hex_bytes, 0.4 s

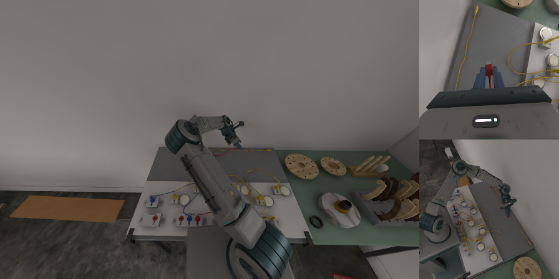R 189 649 607, 54 84 -3, 28 -21 -94, 16. Base. Camera 785, 0 69 72, 100 0 0

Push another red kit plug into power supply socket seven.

4BE9AC53C8345E553BFF9800800800
